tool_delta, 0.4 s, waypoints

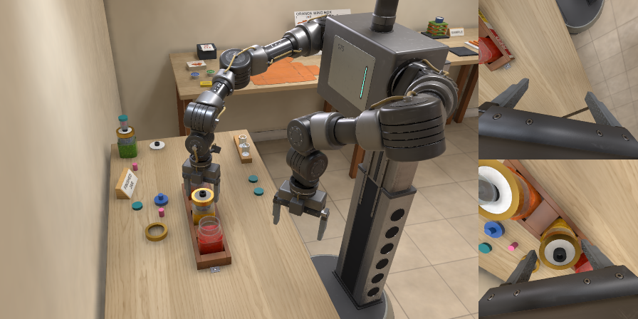R -108 848 1024, 0 100 -1, 95 0 -30, 86. L 163 740 769, 0 100 0, 89 0 -46, 110. Base. Camera 1832, 1 57 82, 100 -1 0

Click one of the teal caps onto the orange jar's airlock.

R500500484500501500500 L500499500500500500500 B501500500
